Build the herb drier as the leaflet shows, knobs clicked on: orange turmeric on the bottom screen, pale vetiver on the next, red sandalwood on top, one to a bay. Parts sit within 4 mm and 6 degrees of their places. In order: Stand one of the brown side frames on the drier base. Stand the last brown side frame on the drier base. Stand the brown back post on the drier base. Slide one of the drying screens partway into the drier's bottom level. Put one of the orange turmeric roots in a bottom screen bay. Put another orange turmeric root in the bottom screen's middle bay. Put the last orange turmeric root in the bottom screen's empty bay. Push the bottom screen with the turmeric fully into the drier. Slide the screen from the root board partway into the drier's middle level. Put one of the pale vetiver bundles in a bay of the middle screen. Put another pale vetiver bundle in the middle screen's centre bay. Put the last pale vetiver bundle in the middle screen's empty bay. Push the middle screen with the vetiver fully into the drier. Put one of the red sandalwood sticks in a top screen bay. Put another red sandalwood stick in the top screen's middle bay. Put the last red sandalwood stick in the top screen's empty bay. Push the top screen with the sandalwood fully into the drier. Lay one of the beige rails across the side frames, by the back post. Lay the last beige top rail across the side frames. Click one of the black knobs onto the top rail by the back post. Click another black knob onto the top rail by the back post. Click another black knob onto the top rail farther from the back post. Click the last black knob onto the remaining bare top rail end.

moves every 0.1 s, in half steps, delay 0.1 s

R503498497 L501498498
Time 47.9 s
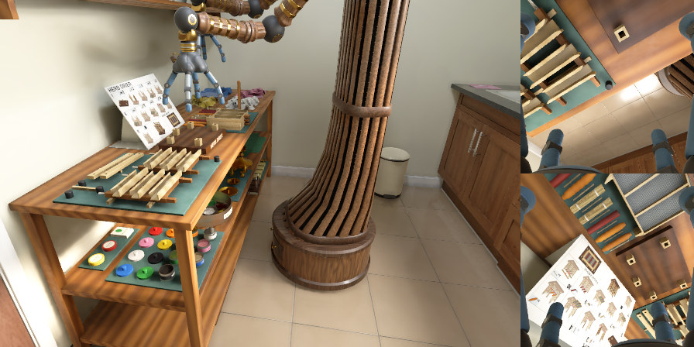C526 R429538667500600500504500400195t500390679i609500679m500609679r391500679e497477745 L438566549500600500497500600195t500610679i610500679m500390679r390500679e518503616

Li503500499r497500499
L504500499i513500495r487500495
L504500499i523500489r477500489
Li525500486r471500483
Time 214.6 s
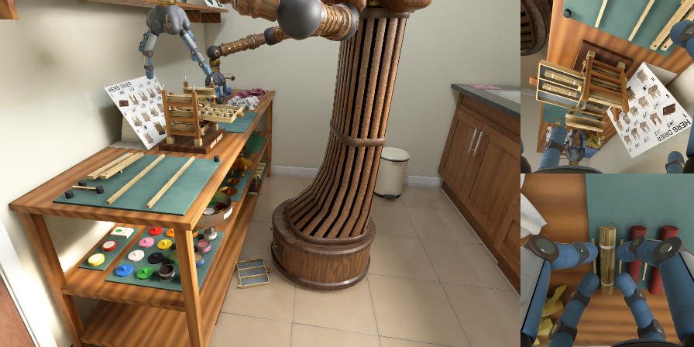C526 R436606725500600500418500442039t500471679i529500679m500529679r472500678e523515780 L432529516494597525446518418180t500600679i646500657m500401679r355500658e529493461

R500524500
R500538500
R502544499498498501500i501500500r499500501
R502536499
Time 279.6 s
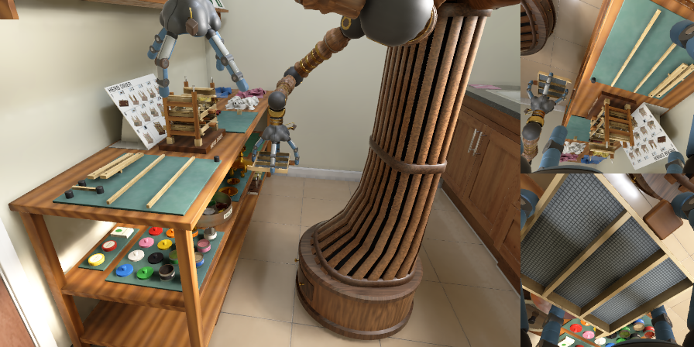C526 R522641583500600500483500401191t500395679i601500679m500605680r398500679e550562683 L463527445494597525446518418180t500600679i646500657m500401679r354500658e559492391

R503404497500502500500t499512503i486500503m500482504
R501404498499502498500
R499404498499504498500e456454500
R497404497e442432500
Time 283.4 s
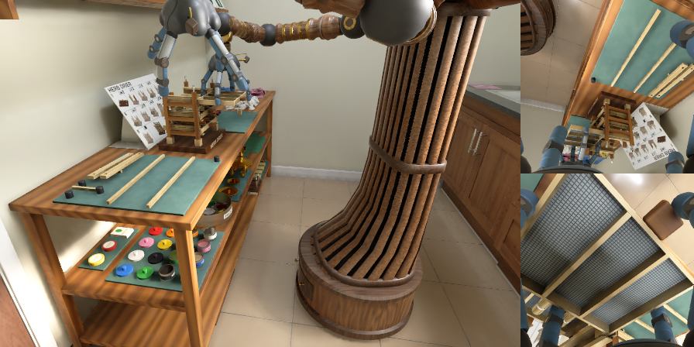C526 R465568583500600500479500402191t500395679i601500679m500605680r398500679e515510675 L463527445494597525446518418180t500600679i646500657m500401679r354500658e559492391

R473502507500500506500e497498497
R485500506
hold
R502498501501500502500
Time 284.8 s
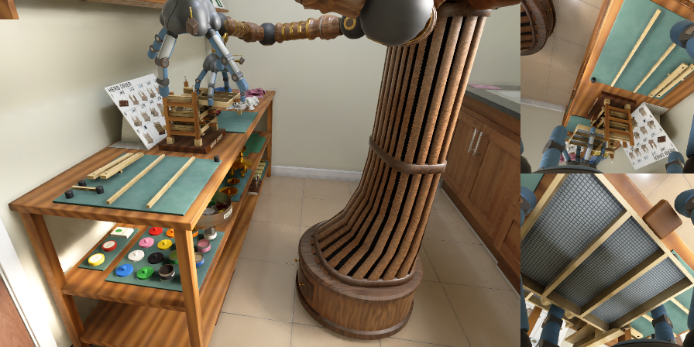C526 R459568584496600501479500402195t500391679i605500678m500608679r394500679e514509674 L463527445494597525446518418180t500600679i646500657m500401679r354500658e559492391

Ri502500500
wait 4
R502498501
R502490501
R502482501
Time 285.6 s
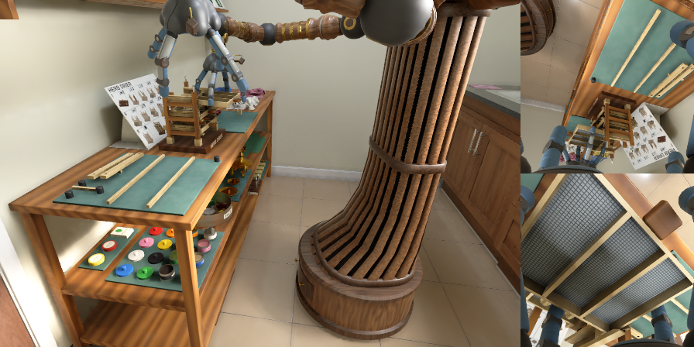C526 R459569584496600501479500402195t500390679i609500678m500608680r392500679e514509674 L463527445494597525446518418180t500600679i646500657m500401679r354500658e559492391

R502472501
R503464503i501500500m500501499r499500500
R503466503i501500501
R502474501
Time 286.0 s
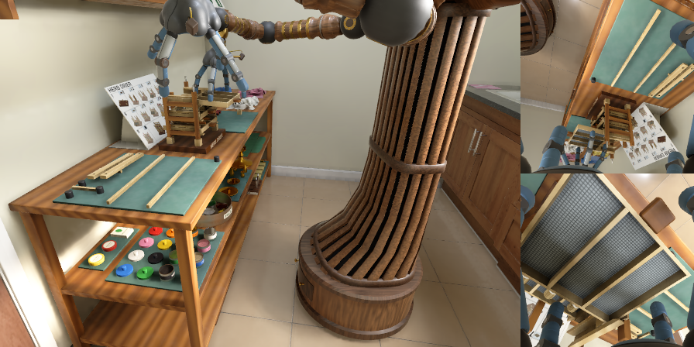C526 R459562584496600501479500402195t500390679i610500678m500608679r391500679e514506674 L463527445494597525446518418180t500600679i646500657m500401679r354500658e559492391

R502484501m500501500
Rm500501500
hold
hold
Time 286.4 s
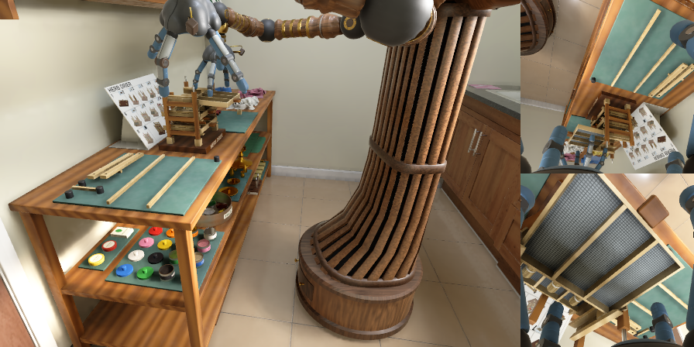C526 R460560584496600501479500402195t500390679i610500679m500610679r391500679e513505674 L463527445494597525446518418180t500600679i646500657m500401679r354500658e559492391

R504486505t500506500i494500500m500494500r505500500
R506470507t500512500i489500500m500489500r511500500
R506460507t500512500i489500500m500489500r511500500e498472501
R507456509t500509500i490500500m500489500r511500500e501450504 Le493500504
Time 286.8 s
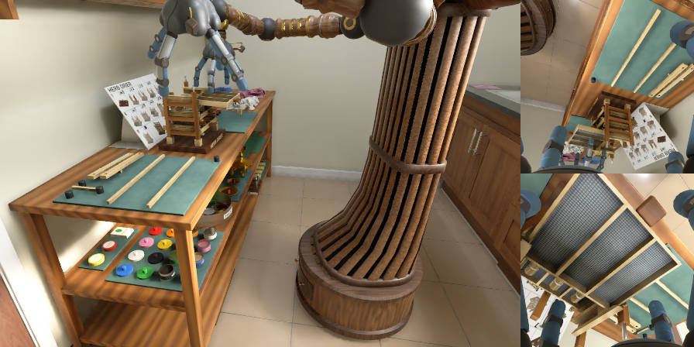C526 R460556585496600501479500402183t500399679i602500679m500601679r399500679e514504674 L463527445494597525446518418180t500600679i646500657m500401679r354500658e559492391

R505454511t500506500i489500500m500489500r511500500e504440507 Le491500505
R504456515500502500500t500505500i490500500m500489500r511500500e507450509
R503464526499506498500t500505500i490500500m500489500r511500500
R499470535499508498500t500507500i490500500m500489500r511500500
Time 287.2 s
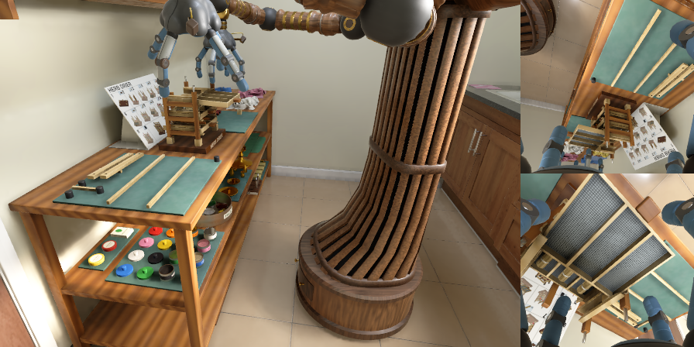C526 R461546587495600501478500403162t500407679i589500679m500588679r412500679e515492676 L463527445494597525446518418180t500600679i646500657m500401679r354500658e559492391

R495484543499508498500t500507500i489500500m500489500r511500500
R494494545500510500500t500508500i489500500m500489500r511500500
R494498545500510500500t500508500i489500500m500489500r511500500
R494498545499510498500t500509500i489500500m500488500r511500500
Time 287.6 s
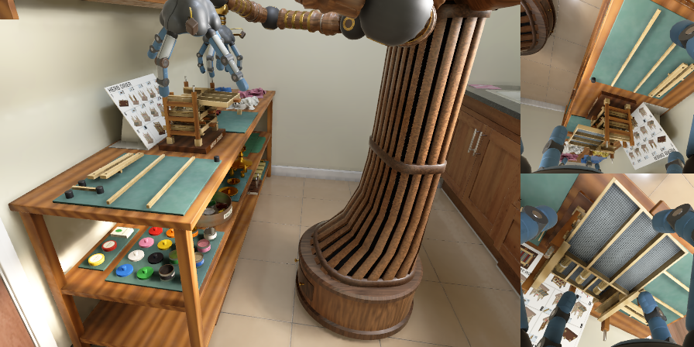C526 R459543596496600501471500404140t500416679i577500679m500576679r424500679e518491681 L463527446494597525446518418180t500600679i646500657m500401679r354500658e559492391

R494498545499510498500t500509500i489500500m500488500r512500500e516498519
R494498545500512500500t500509500i488500500m500488500r512500500
R494498545500512500500t500509500i488500500m500488500r512500500
R494500545500510500500t500511500i488500500m500488500r513500500
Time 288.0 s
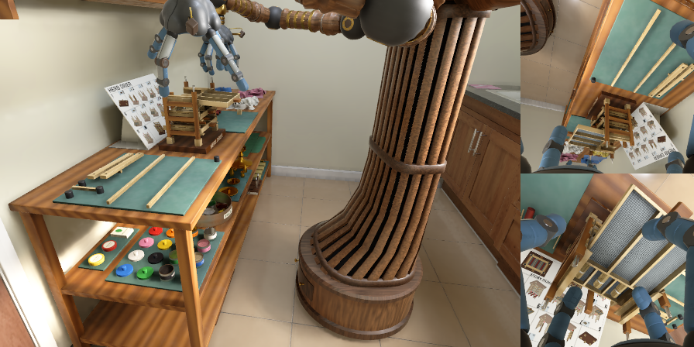C526 R457543606497600501463500407115t500427679i564500679m500562679r438500679e523491686 L463527445494597525446518418180t500600679i646500657m500401679r354500658e559492391

R494500545500510500500t500512500i487500500m500487500r513500500
R492498546499510498500t500512500i487500500m500487500r513500500
R492498546499510498500t500513500i487500500m500487500r513500500e514498515
R494500545500512500500t500513499i487500499m500487499r513500499
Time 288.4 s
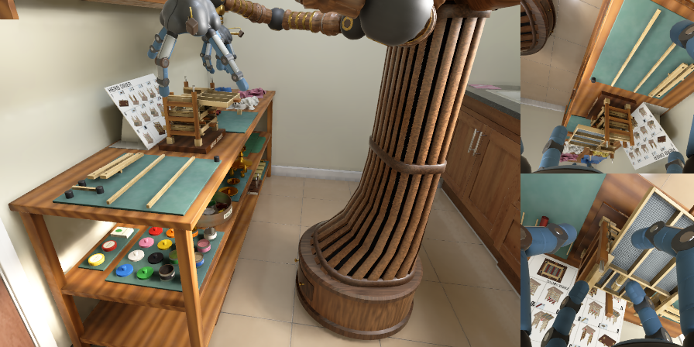C526 R455543616499600500456499410086t500441679i549500679m500547679r453500679e526492690 L463527446494597525446518418180t500600679i646500657m500401679r354500658e559492391

R494502545500512500500t500513499i486500499m500487499r513500499
R491504544500510500500t500513500i487500500m500488500r512500500
R489506544500510500500t500512500i490500500m500495500r505500500
R491508542500510500500t500511500i495500500m500495500r505500500
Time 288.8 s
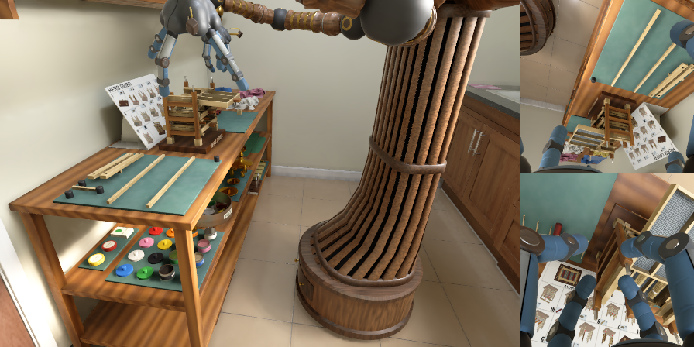C526 R453544625499600500448499414055t500458679i534500679m500533679r467500679e530492694 L463527446494597525446518418180t500600679i646500657m500401679r354500658e559492391

R489510542502512499500t500506500i498500499m500498499r502500499e505500505
R488514541502512499500t500506497i488500495m500486495r514500495e505498505
R488516539500510500500t500502500i499500500m500499500r501500500
R487520537500510500500t500504501
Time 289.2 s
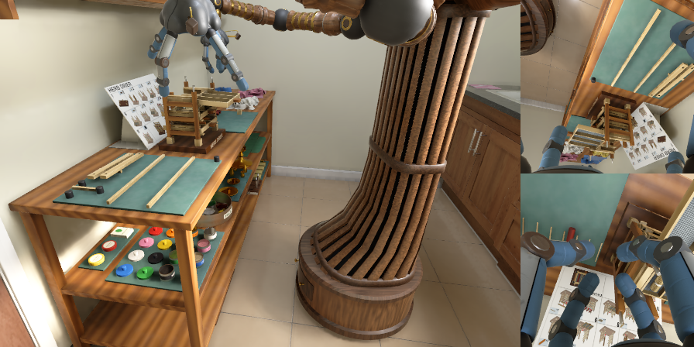C526 R450547634500600500441500419038t500467677i526500677m500525677r475500677e533493696 L463527446494597525446518418180t500600679i646500657m500401679r354500658e559492391

R487522535500510500500t500501501
R484524533500510500500i499500500m500499500r501500500
R486526531500510500500t500502500i501500500m500501500r499500500
R485528529501508502500
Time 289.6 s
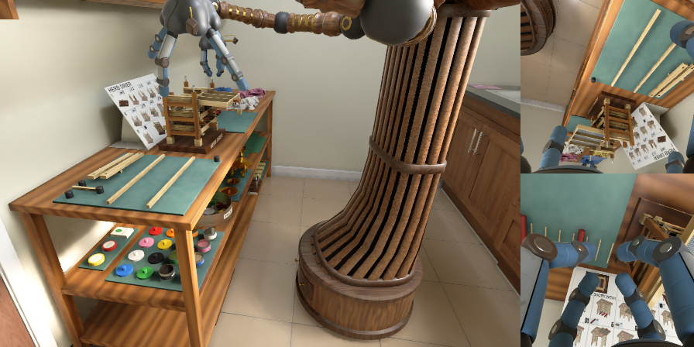C526 R446553643501600500434500424039t500469678i528500678m500527678r473500678e534497697 L463527446494597525446518418180t500600679i646500657m500401679r354500658e559492391

R485530527501508502500
R484532525501508502500
R485532521500508500500e492514492
R485532521500508500500e492510492
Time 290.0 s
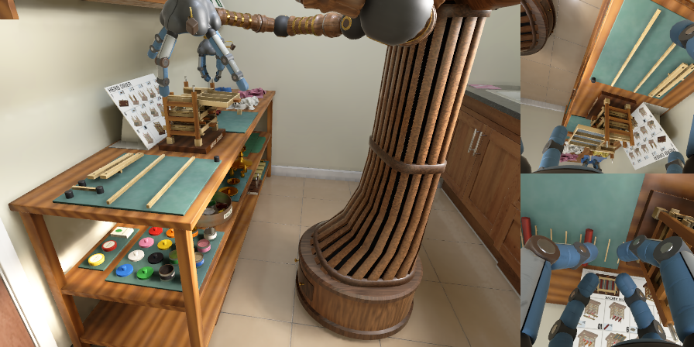C526 R443560648500600500431500428038t500471679i529500679m500529678r471500678e534500698 L463527446494597525446518418180t500600679i646500657m500401679r354500658e559492391

R486532523501508502500
R486534523501508502500
R484534523501508502500
R483534521501506502500
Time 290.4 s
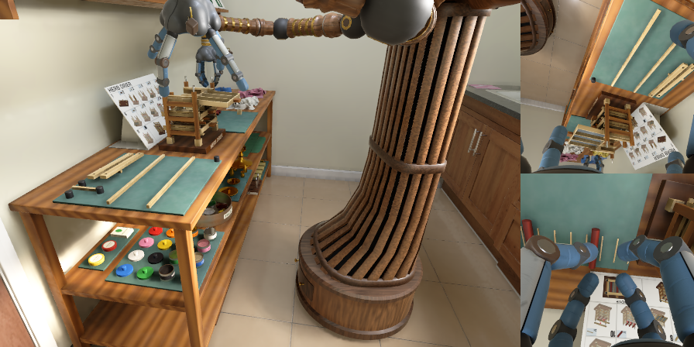C526 R439567652500600499426500432038t500471679i529500679m500529678r471500678e534503697 L463527446494597525446518418180t500600679i646500657m500401679r354500658e560492391

R485532521500506500500
R486534518500508500500
R484534519502508501500
R486536516502506501500e488514487
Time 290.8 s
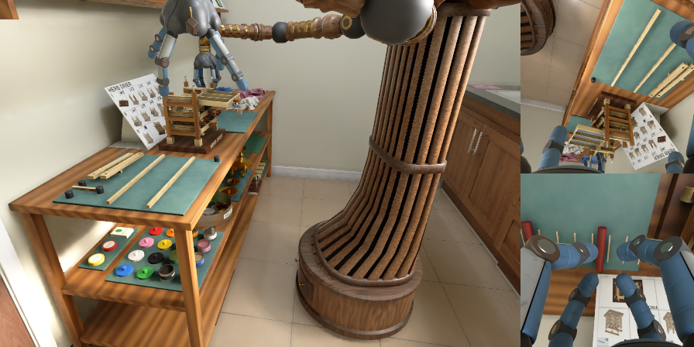C526 R435575657501600499423500437038t500471679i529500679m500529678r471500678e533508695 L463527446494597525446518418180t500600679i646500657m500401679r354500658e560492391

R487536514501504502500
R487538514501504502500e489532484
R489540511501504502500
R490540509500504500500
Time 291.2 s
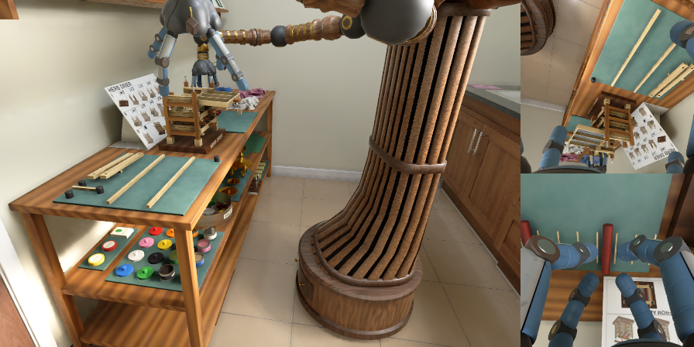C526 R431584660500600500420500439038t500471679i529500679m500529678r471500678e531512693 L463527446494597525446518418180t500600679i646500657m500401679r354500658e560492391

R490540507500504500500
R488540503
R490542503501502502500
R492542502
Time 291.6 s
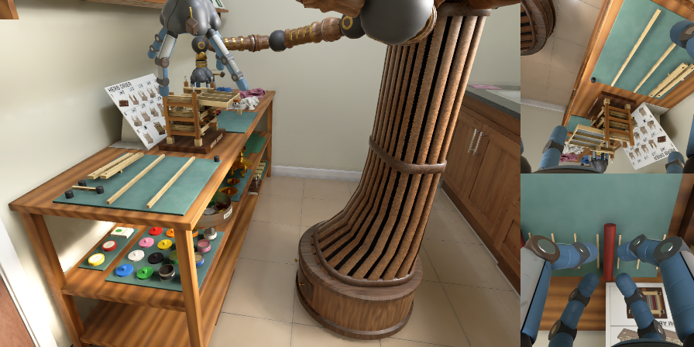C526 R428593661501600499419500441038t500471679i529500679m500529678r471500678e529518690 L463527446494597525446518418180t500600679i646500657m500401679r354500658e560492391

R492540500e486516481
R494540500e484512481
R494536500
R496532499501502502500
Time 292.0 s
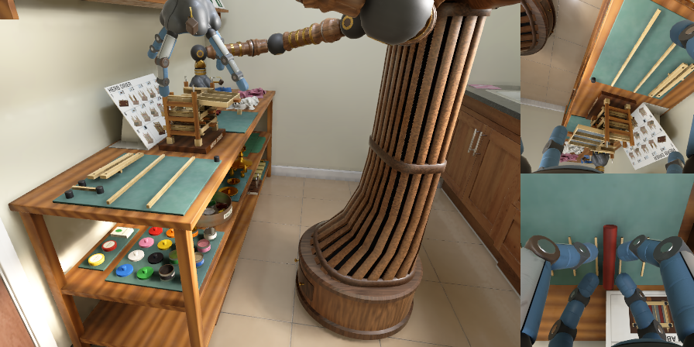C526 R426603662500600500419500442038t500471679i529500679m500529678r471500678e528521687 L463527446494597525446518418180t500600679i646500657m500401679r354500658e560492391

R498516499
hold
hold
hold
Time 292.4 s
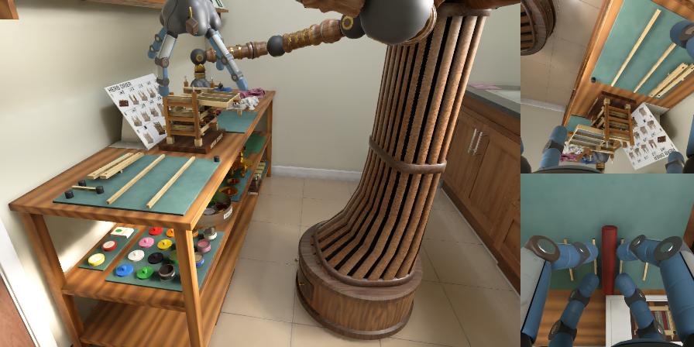C526 R425606661500600500418500442038t500471679i529500679m500529678r471500678e527524686 L463527446494597525446518418180t500600679i646500657m500401679r354500658e560492391

hold
hold
hold
R502498499
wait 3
R502510499t500499500i501500500m500501500r499500500
R501524498
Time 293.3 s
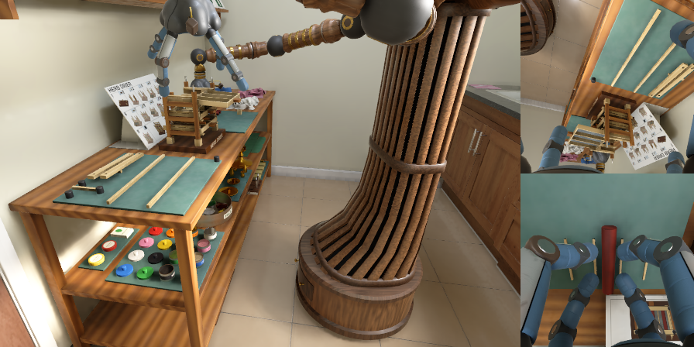C526 R425606661500600500418500442038t500471679i529500679m500529678r471500678e527524686 L463527446494597525446518418180t500600679i646500657m500401679r354500658e560492391

R501538498500502500500
R501544498
R502538499
R502526499
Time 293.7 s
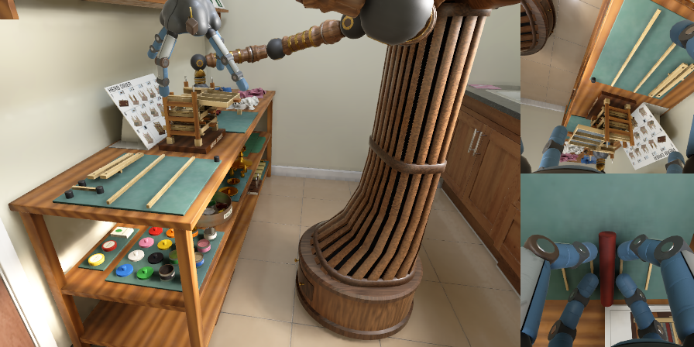C526 R425614661500600500418500443040t500470679i530500679m500530678r470500679e527528684 L463527446494597525446518418180t500600679i646500657m500401679r354500658e560492391

hold
R504506501r499501501
Rm500501501
R504506501499500498500
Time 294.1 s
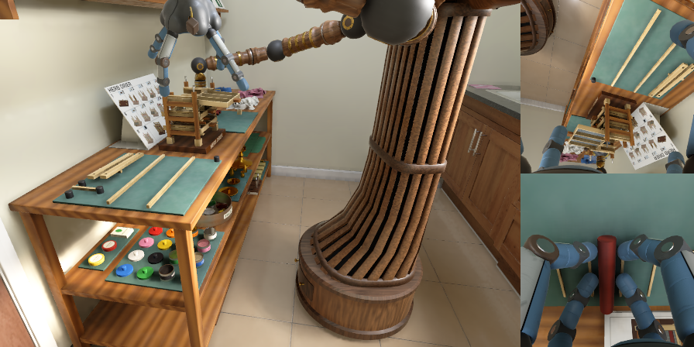C526 R425616661499600500418499443040t500470679i530500679m500529678r471499678e527530683 L463527445494597525446518418180t500600679i646500657m500401679r354500658e560492391

Rt500503500i498500500m499500501r500501501
Rt500505500i496500500m499497501r503501501
Rt500505500i496500500
Rt500501500i501500500m500496501r504501501
Rt500500499m500495500r505501500
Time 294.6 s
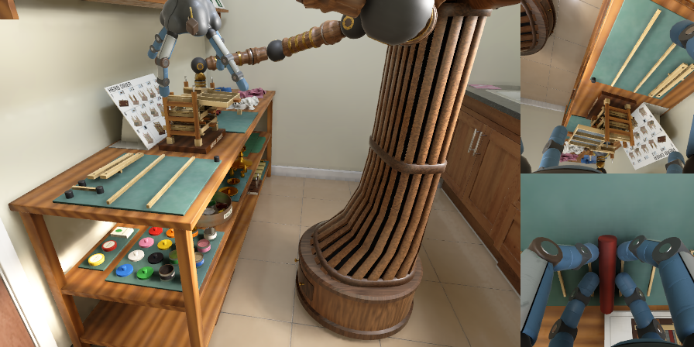C526 R425616661499600500418499443035t500473680i529500679m500528679r473500679e527529683 L463527445494597525446518418180t500600679i646500657m500401679r354500658e559492391

Ri501500499m500495500r505500500
Rt500503499i497500499m500498499r502501499
Rt500507497i492500497m499495497r505501497
Rt500511496i488500496m499491495r509501495
Rt500511495i489500495m499490495r510501495
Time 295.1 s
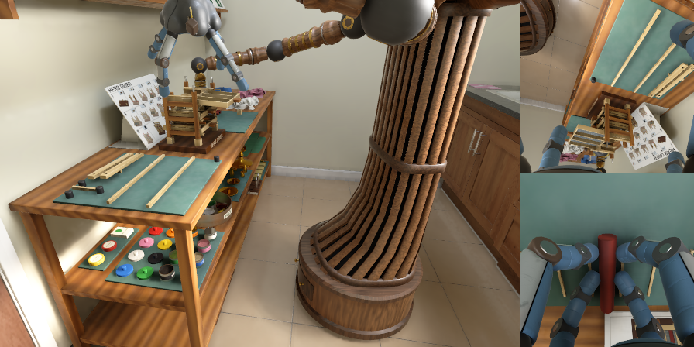C526 R425617661499600500418500443032t500473679i526500677m501525678r476499678e527530683 L463527445494597525446518418180t500600679i646500657m500401679r354500658e559492391

Ri492499497
Ri494498497
Rm497492497
Ri494497497
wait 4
R502502499i494496497m496492497r508503496
R502488499
R502468499e494480502
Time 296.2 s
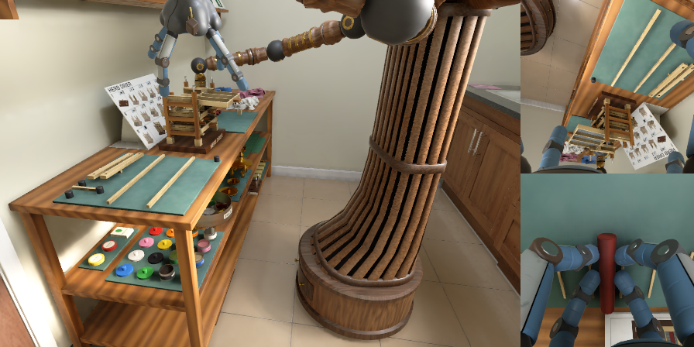C526 R425617661500600500418500443029t500474679i524501677m501523677r477498677e526530683 L463527446494597525446518418180t500600679i646500657m500401679r354500658e559492391

R504438499501500502500e497466511
R512416492i494495497m495492496r509504496e503462518
R535414478e518468528
R558422461500500500500e526474534
